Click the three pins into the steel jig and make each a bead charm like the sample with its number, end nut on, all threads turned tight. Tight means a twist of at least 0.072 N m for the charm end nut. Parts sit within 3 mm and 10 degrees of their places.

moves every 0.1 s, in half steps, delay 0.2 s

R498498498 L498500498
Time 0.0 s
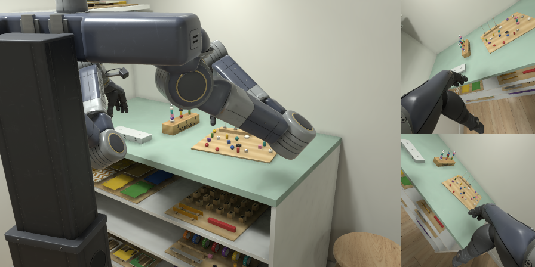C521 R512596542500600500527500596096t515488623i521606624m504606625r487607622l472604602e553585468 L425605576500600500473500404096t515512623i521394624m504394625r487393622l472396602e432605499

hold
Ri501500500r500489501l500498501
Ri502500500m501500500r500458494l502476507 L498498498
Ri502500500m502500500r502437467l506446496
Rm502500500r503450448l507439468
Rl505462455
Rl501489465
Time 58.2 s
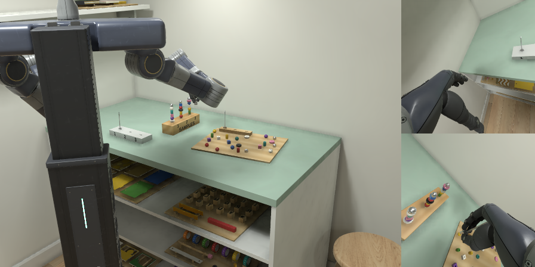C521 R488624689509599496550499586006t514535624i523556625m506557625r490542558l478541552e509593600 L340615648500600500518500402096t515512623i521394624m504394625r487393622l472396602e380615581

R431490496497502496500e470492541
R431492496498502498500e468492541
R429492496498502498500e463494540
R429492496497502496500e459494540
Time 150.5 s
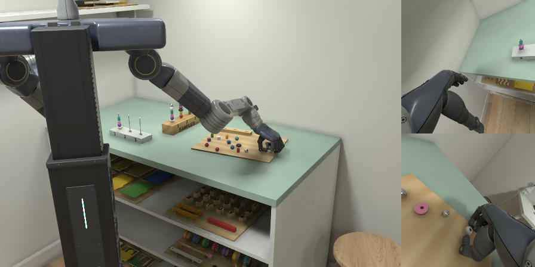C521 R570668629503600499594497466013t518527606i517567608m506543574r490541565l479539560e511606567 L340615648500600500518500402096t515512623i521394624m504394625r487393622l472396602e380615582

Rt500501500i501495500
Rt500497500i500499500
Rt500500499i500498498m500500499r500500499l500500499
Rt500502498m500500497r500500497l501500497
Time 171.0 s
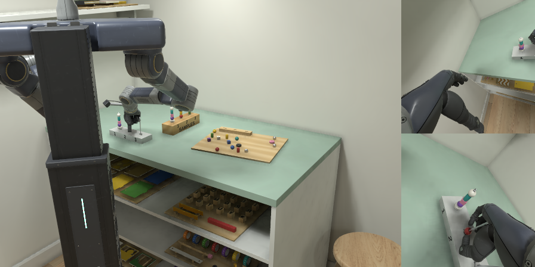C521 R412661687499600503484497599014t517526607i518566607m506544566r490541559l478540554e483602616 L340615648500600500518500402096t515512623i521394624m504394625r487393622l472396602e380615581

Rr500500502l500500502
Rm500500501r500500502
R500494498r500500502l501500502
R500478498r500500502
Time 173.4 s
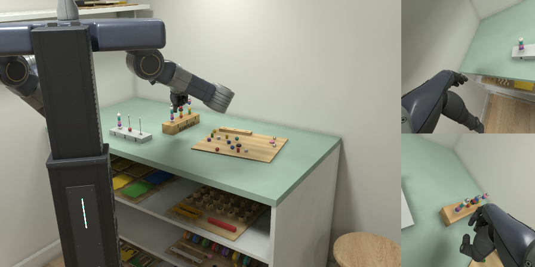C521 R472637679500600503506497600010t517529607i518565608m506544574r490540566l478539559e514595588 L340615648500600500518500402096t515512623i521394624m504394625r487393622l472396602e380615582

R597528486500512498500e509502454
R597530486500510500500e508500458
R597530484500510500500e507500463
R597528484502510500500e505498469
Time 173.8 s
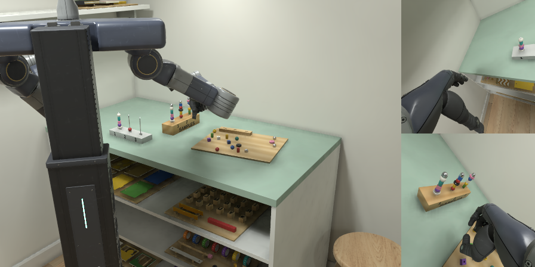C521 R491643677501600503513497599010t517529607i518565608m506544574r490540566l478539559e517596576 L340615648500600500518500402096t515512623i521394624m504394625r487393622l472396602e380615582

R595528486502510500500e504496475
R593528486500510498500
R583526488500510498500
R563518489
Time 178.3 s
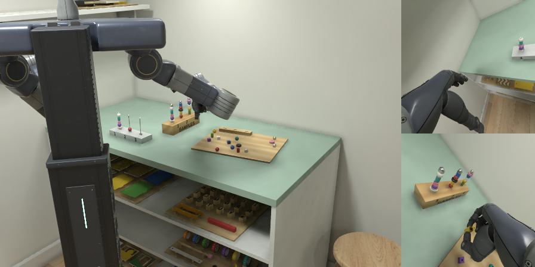C521 R491643677501600503512497599002t518534606i519558608m507545564r490543557l478541552e517596575 L340615648500600500518500402096t515512623i521394624m504394625r487393622l472396602e380615581

R403460512500490500500e487490563
R403462512500488502500e481488565
R403462512500490502500e476486568
R404466510500490500500e472486569
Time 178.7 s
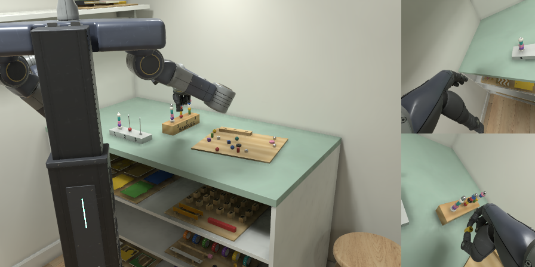C521 R469635680501600503504497600002t518534606i519558608m507545564r490543557l478541552e515594587 L340615648500600500518500402096t515512623i521394624m504394625r487393622l472396602e380615582

R408476510500490500500e467488566
R413494511500490500500e462494558
R415510511500492500500e457502553
R409522512500490500500e449508550
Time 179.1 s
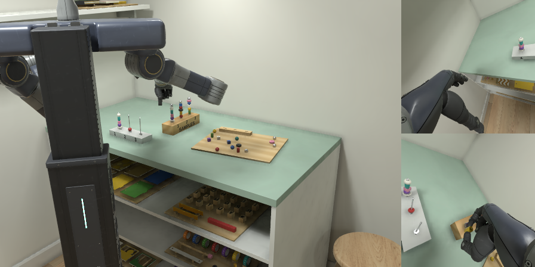C521 R449629683500600503496497600002t518534606i519558608m507545564r490543557l478541552e509591601 L340615648500600500518500402096t515512623i521394624m504394625r487393622l472396602e380616582

R402528510500490500500e443510549
R406528510502490500500e442508545
R414526509502490502500e445506538
R434518508500494502500
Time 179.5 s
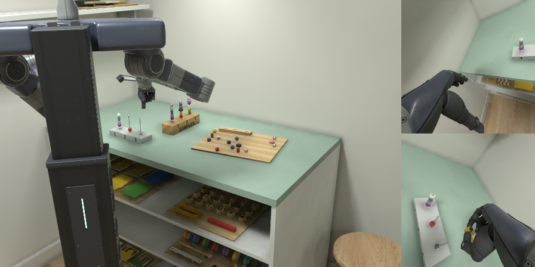C521 R428634686500600502489498599002t518534606i519558608m507545564r490543557l478541552e498592613 L340615648500600500518500402096t515512623i521394624m504394625r487393622l472396602e380615581

R456510504500496500500
R478502499
hold
R500498498
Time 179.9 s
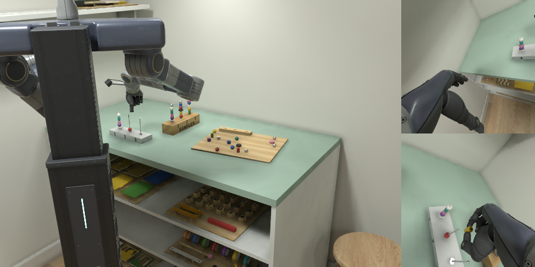C521 R415638688500600502484498599002t518534606i519558608m507545564r490543557l478541552e488593620 L340615648500600500518500402096t515512623i521394624m504394625r487393622l472396602e380615581

hold
R498500498
R491502495
R485502494
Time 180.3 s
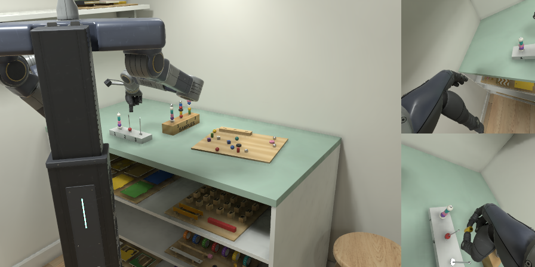C521 R415638688500600503484497599002t518534606i519558608m507545564r490543557l478541552e488593620 L340615648500600500518500402096t515512623i521394624m504394625r487393622l472396602e380615581

R485506494
R489510496
R493510497
R498510498
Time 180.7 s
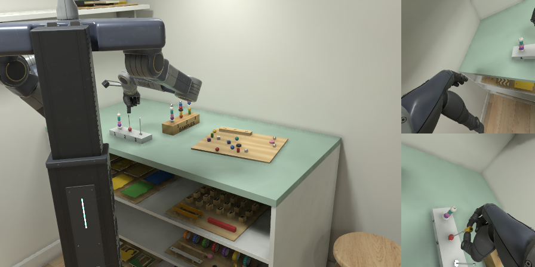C521 R413640687500600503484497599002t518534606i519558608m507545564r490543557l478541552e486594620 L340615648500600500518500402096t515512623i521394624m504394625r487393622l472396602e380615581

R500508498
R499506496
R499504496
hold
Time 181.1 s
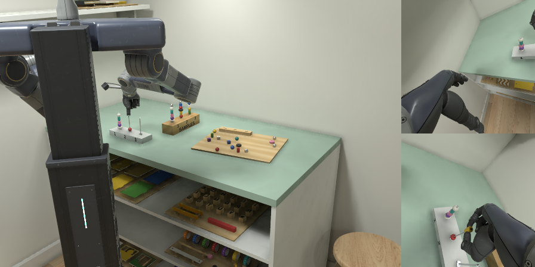C521 R412642687500600503484497599002t518534606i519558608m507545564r490543557l478541552e485595620 L340615648500600500518500402096t515512623i521394624m504394625r487393622l472396602e380615581

hold
hold
R500514498
R498532498e497508496
R498546498e495512495
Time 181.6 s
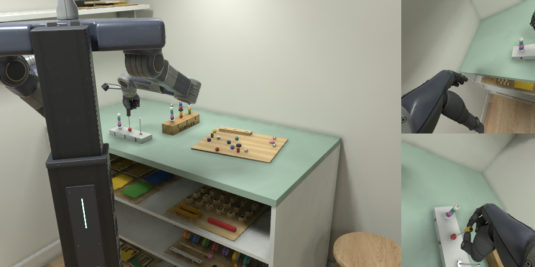C521 R412642687500600503484497599002t518534606i519558608m507545564r490543557l478541552e485596620 L340615648500600500518500402096t515512623i521394624m504394625r487393622l472396602e380615581

R500554498e493518491
R499548496
R499536496t500502500i500497499
R500518498t500501500i500499500
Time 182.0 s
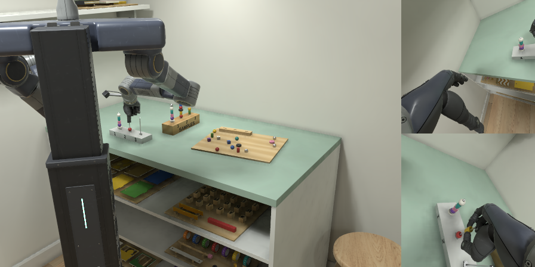C521 R412652687500600503484497599002t518534606i519558608m507545564r490543557l478541552e484599618 L340615648500600500518500402096t515512623i521394624m504394625r487393622l472396602e380615582

R500504498t500499500i500501500
Rt500498500i500502499
Rt500496500i500503500
Rt500495500i500504500
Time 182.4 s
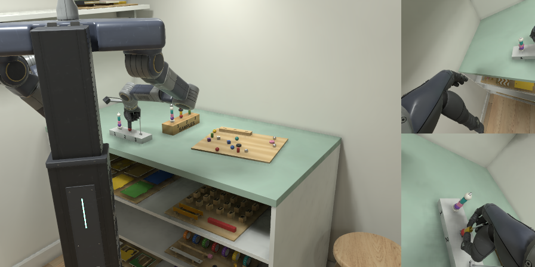C521 R412657687500600503484497599003t518534606i519559608m507545564r490543557l478541552e483601617 L340615648500600500518500402096t515512623i521394624m504394625r487393622l472396602e380615582

Rt500497500i499505500m500499504r500500503l500499503
Rm500499507r500498506
Rm500499507
Rm500500505r500500503l501498503
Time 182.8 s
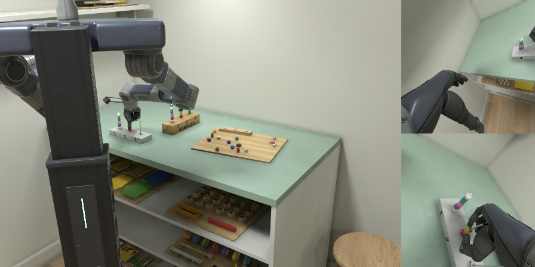C521 R412657687500600503484497599010t518529606i518563608m507544565r490543558l478541553e483601617 L340615648500600500518500402096t515512623i521394624m504394625r487393622l472396602e380615582

Rm500500503r500500502l501498503
Rm500500502r500500502
Rr500500502l501500502
R500494498r500500502
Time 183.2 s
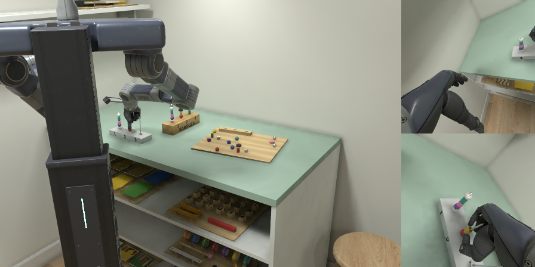C521 R412657687500600503484497599011t518529606i518565608m507543573r490541564l479538557e483601617 L340615648500600500518500402096t515512623i521394624m504394625r487393622l472396602e380615582

R500476498r500499501l500501501
R500456498r500499501l500501501
R500436498e508474515
R504424497t499496500i499504500e511468519
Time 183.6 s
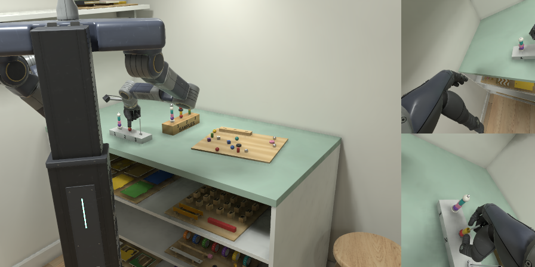C521 R412654687500600503484497599011t518529606i518565608m507543574r490540566l479539559e484600617 L340615648500600500518500402096t515512623i521394624m504394625r487393622l472396602e380615582

R515432494500506500500t499495501i499505500e514474510
R529450488500514500500t499495500
R550472482500520500500t500498500
R569488476500526500500
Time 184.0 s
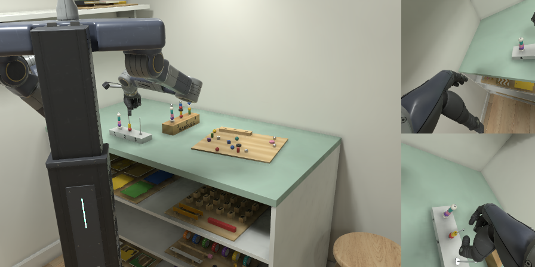C521 R414639686499600503488497599017t517525607i517569608m507543574r490540566l479539559e487595620 L340615648500600500518500402096t515512623i521394624m504394625r487393622l472396602e380615582

R585498471500532498500e541512462
R594504468500536498500e544512455
R598508467500536500500e541518447
R598512465500536500500e536520444
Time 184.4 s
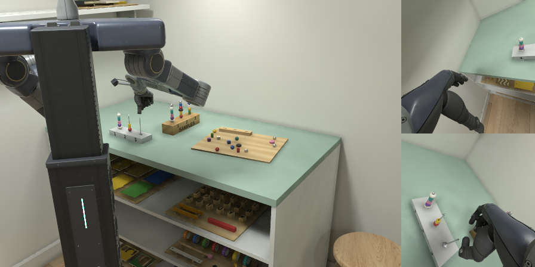C521 R431637681500600503509497600019t517523606i517570608m507543574r490540566l479539559e494596613 L340615648500600500518500402096t515512623i521394624m504394625r487393622l472396602e380615581

R596514466500538498500e530518443
R596516468500538498500e526516444
R596518468498536498500e524516442
R596518468498536500500e520514442
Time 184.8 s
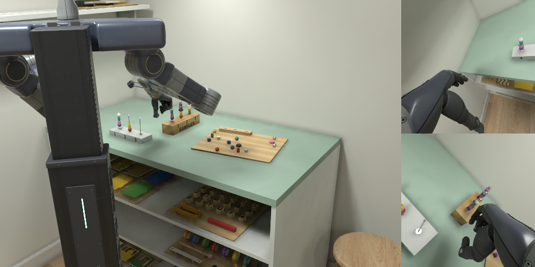C521 R453640674501600504537496593019t517523606i517570608m507543574r490540566l479539559e503601600 L340615648500600500518500402096t515512623i521394624m504394625r487393622l472396602e380615582

R596518468500538500500e518512445
R596516466500538498500e514510447
R596516466500536498500e511510450
R594516468500536498500e507508452
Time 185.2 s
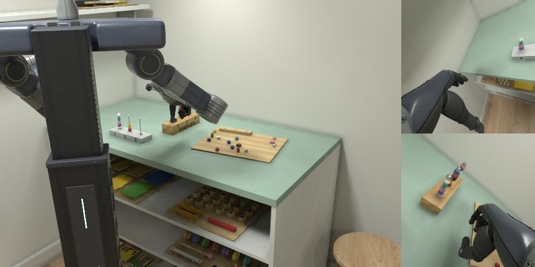C521 R475645667502600503562497578019t517523606i517570608m507543574r490540566l479539559e508604586 L340615648500600500518500402096t515512623i521394624m504394625r487393622l472396602e380615581

R596518468500536498500e504506457
R596518468500538500500e504504461
R594516468500538500500e503504467
R596516468500536498500e500504472
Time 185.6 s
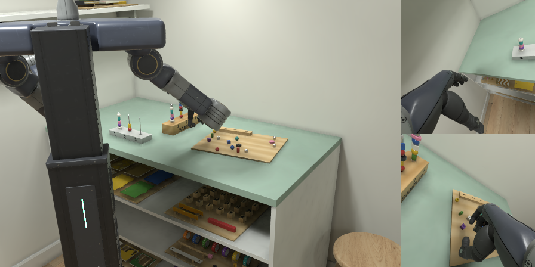C521 R497649660503600502581497558019t517523606i517570608m507543574r490540566l479539559e510606575 L340615648500600500518500402096t515512623i521394624m504394625r487393622l472396602e380615582

R596516468500536498500e500502476
R594516468500538500500e502500484
R590516468500536500500e502498490
R585514471500532498500e503498493
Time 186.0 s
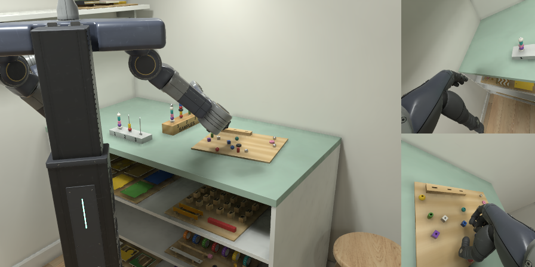C521 R519653653503600501595497532019t517523606i517570608m507543574r490540566l479539559e510607567 L340615648500600500518500402096t515512623i521394624m504394625r487393622l472396602e380615582

R565510476500524498500e502498498
R542506484500516498500e502498500
R521500491500510498500
hold
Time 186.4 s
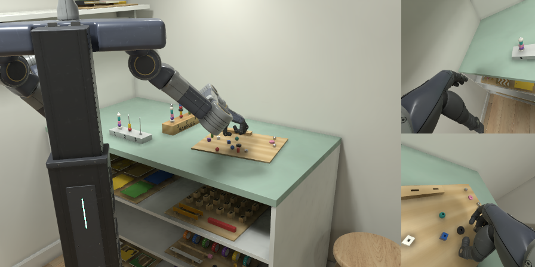C521 R536656648503600500599497511019t517523606i517570608m507543574r490540566l479539559e511606565 L340615648500600500518500402096t515512623i521394624m504394625r487393622l472396602e380615582

hold
hold
R500514500
R504530501502498502500
R504542501
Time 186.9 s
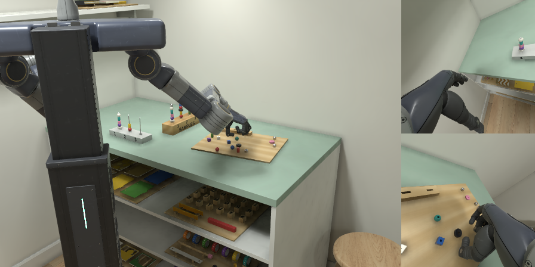C521 R538656647504600500600496508019t517523606i517570608m507543574r490540566l479539559e511606566 L340615648500600500518500402096t515512623i521394624m504394625r487393622l472396602e380615582

R504546499
R500538500e495506505
R498526498
R500512498
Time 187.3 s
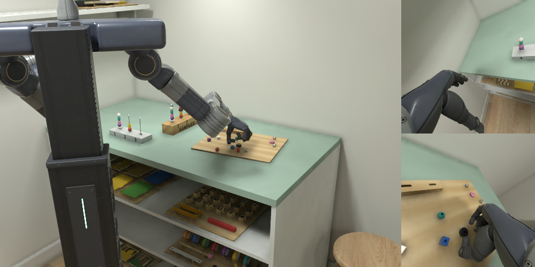C521 R539665648503600500600497509019t517523606i517570608m507543574r490540566l479539559e509609566 L340615648500600500518500402096t515512623i521394624m504394625r487393622l472396602e380615582

hold
hold
Rt501504500i501496500
Rt501505500i501495500
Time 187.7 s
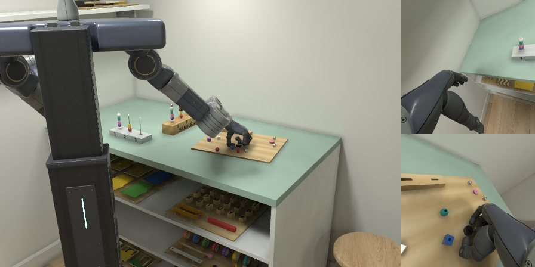C521 R539669648503600501600497509018t517523606i517570608m507543574r490540566l479539559e508609566 L340615648500600500518500402096t515512623i521394624m504394625r487393622l472396602e380615582

Ri501495500
Ri500495500
Ri500495500
Rt499497500i500499500
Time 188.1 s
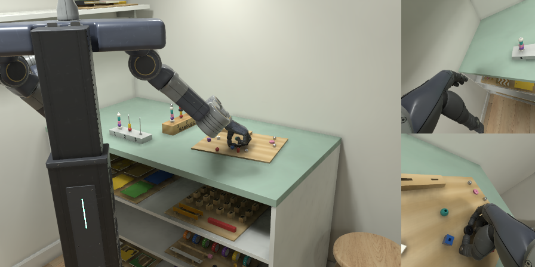C521 R539669648503600501600497509012t518528606i518565608m507543574r490540566l479539559e508609566 L340615648500600500518500402096t515512623i521394624m504394625r487393622l472396602e380615582

Rt499500499i500498498m500500499r500500499l500500499
Rt500502499m500500497r500500497l501500497
Rt501505499i501497499
Rm500500497r500500497l501500497
Ri500496499m500500497r500500497l500500498
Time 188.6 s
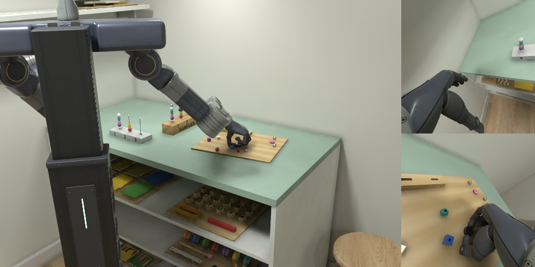C521 R539669648503600501600497509012t517527606i518563607m507543573r490540566l479539559e508609566 L340615648500600500518500402096t515512623i521394624m504394625r487393622l472396602e380615582

Ri500495499m500500497l500500498
Rm500500497r500500497l500501498
R498494498m500500497l501501498
R498478498
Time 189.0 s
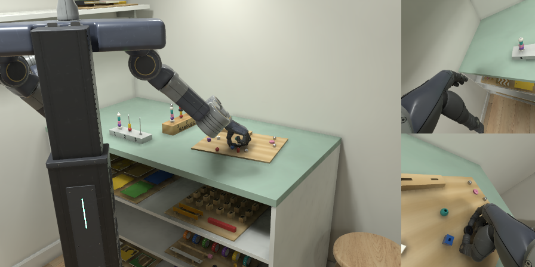C521 R539669648503600501600497509009t518529606i518563608m507544568r490540561l479539555e508609566 L340615648500600500518500402096t515512623i521394624m504394625r487393622l472396602e380615582

R496458499t499502499i501495498m500501498r500501498l500501499
R482450503500492500500
R467452509500484500500e512486496
R445462514500476500500e508490499
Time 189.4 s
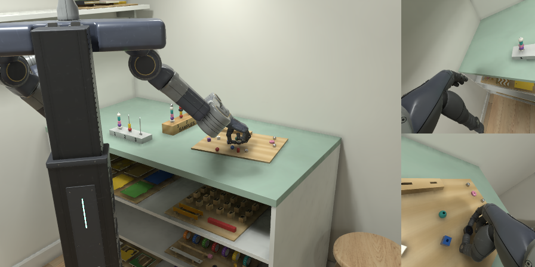C521 R538664648503600501600497509009t518529606i518563608m507544565r490540559l479540553e509608566 L340615648500600500518500402096t515512623i521394624m504394625r487393622l472396602e380615582

R428472519500472500500r500502499l500500499e503498504
R413478525500468500500e499500510
R405478528500464500500e498498516
R403478529500464500500e499498522
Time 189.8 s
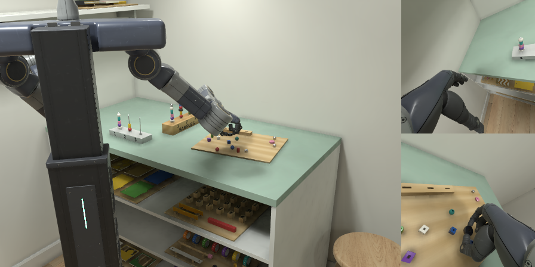C521 R529657651503600501597497523010t517529607i518563608m507545565r490541558l478541553e510607565 L340615648500600500518500402096t515512623i521394624m504394625r487393622l472396602e380615582

R403478529500464500500e500498528
R403478529500462500500e501496532
R403480529500464500500e499494536
R403480529500464500500e496494543
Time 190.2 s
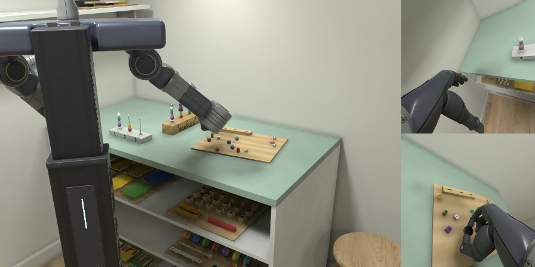C521 R506651658503600502586496551010t517529607i518563608m507545565r490543557l478541552e510606570 L340615648500600500518500402096t515512623i521394624m504394625r487393622l472396602e380615582

R403478529500464502500e495494545
R403478529500464502500e493492550
R403478529502462500500e492490554
R405478528502464500500e488488556
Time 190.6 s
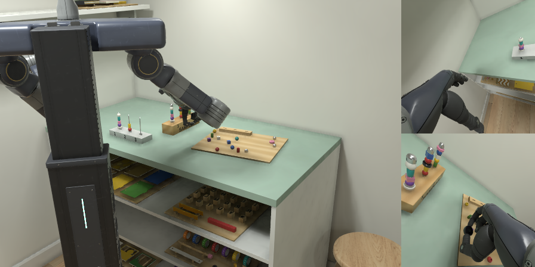C521 R485647665502600502568497573010t517529607i518563608m507545565r490543557l478541552e510605579 L340615648500600500518500402096t515512623i521394624m504394625r487393622l472396602e380615581

R405478528500464500500e483486559
R403478529500464500500e481484560
R403478527500464502500e477484560
R403478527500464502500e474482558
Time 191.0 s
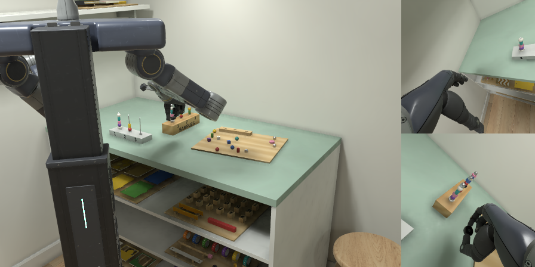C521 R463643672502600503545496589010t517529607i518563608m507545565r490543557l478541552e507602592 L340615648500600500518500402096t515512623i521394624m504394625r487393622l472396602e380615582

R403482529502462500500e468480559
R403486529502462500500e464480558
R403490529500464502500e460482555
R407496528500466502500e457484551
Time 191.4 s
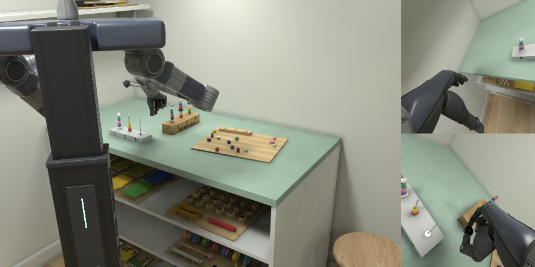C521 R442638679501600504518496598010t517529607i518563608m507545565r490543557l478541552e501598605 L340615648500600500518500402096t515512623i521394624m504394625r487393622l472396602e380615581

R415504525500468500500e458488543
R434504518502476500500e466490531
R457502510502484502500
R480500503
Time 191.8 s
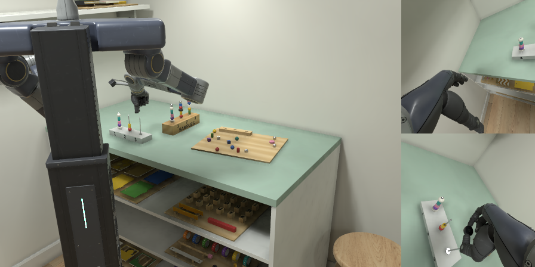C521 R421638685500600503491497600010t517529607i518563608m507545565r490543557l478541552e491594617 L340615648500600500518500402096t515512623i521394624m504394625r487393622l472396602e380615581

hold
hold
R500500498
R498500498
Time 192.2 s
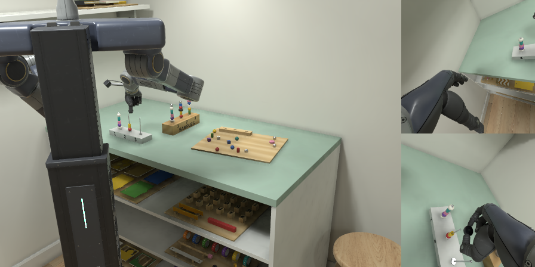C521 R415638687500600504484496599010t517529607i518563608m507545565r490543557l478541552e488593619 L340615648500600500518500402096t515512623i521394624m504394625r487393622l472396602e380615581

R492500499
R486502498
R483506496
R485510496
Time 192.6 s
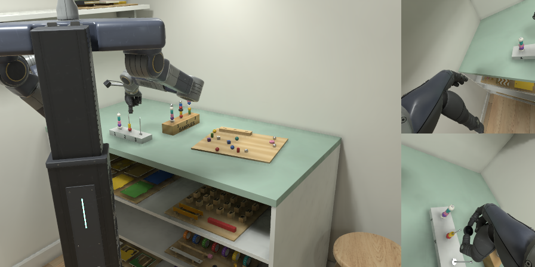C521 R414639687499600504484496599010t517529607i518563608m507545565r490543557l478541552e488594620 L340615648500600500518500402096t515512623i521394624m504394625r487393622l472396602e380615581

R491512497
R498510498
R500508498
R499508496
